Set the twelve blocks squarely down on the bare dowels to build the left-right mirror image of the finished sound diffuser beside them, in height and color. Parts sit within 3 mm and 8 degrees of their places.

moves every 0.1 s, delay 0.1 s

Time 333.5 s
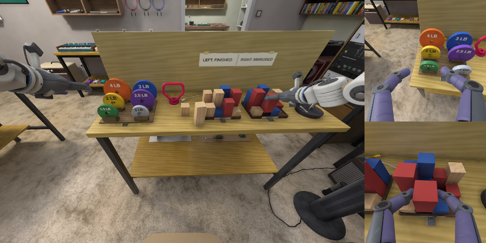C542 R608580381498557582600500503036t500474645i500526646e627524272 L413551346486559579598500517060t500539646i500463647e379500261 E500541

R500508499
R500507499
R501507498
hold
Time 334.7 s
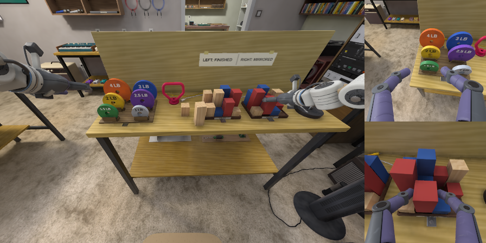C542 R608582381498558582600500503041t500471646i500529646e627525272 L413551346486559579598500517060t500539646i500463647e379500261 E500541

R499484497t500499500i500501500
R499490498
Ri500501500
Rt500499500
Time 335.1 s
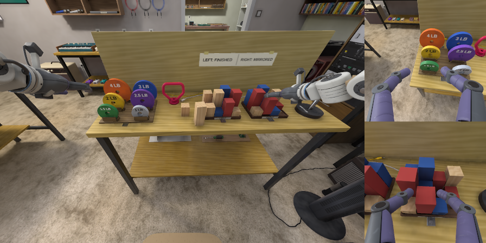C542 R607576381498557582600500503045t500469646i500531646e627523271 L413551346486559579598500517060t500539646i500463647e379500261 E500541

hold
Rt500504500i500495500
hold
Rt500504500
Rt500504500i500495500
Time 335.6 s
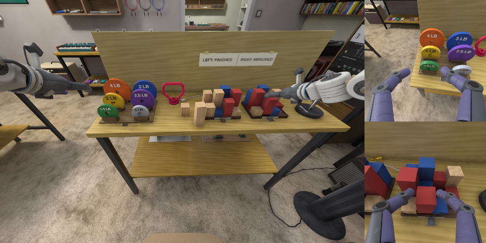C542 R607576381498557582600500503041t500471646i500528646e627523271 L413551346486559579598500517060t500539646i500463647e379500261 E500541

Rt500504500i500495500
R500498499t500504500i500495500
Rt500504500i500495500
Rt500504500i500495500
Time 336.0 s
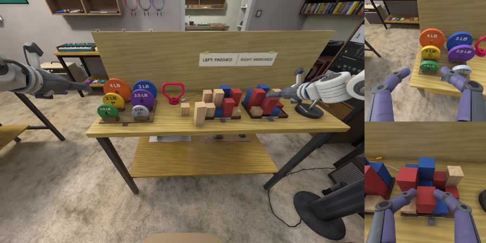C542 R607576381498557582600500503032t500475646i500523646e627523271 L413551346486559579598500517060t500539646i500463647e379500261 E500541

Rt500504500i500495500
Rt500504500i500495500
Rt500504500i500495500
Rt500504500i500495500
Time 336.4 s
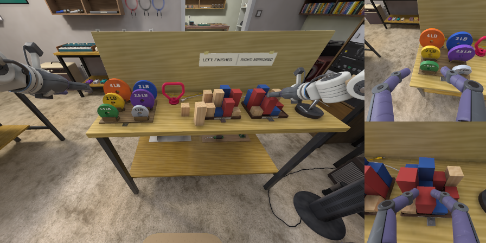C542 R607576381498557582600500503020t500481646i500517646e627523271 L413551346486559579598500517060t500539646i500463647e379500261 E500541

Rt500504500i500495500
Rt500504500i500495500
Rt500504500i500495500
Rt500504500i500495500
